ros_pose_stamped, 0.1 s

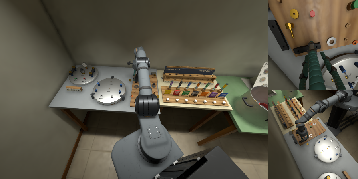R 689 -255 59, 4 6 -100, -100 4 -4, 60. Base. Head -28 51. Camera 7 133 832, 55 -30 -78, -47 -88 0
pose: {position: {x: 0.6885, y: -0.2549, z: 0.0588}, orientation: {x: -0.693, y: 0.721, z: 0.006, w: 0.035}}
gripper: {position: 0.0603}
base: {forward: 0.0000, left: 0.0000, turn_left: 0.000}
head: {pan: -0.490, tilt: 0.893}

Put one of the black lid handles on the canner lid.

pose: {position: {x: 0.6881, y: -0.2521, z: 0.0385}, orientation: {x: -0.693, y: 0.720, z: 0.007, w: 0.034}}
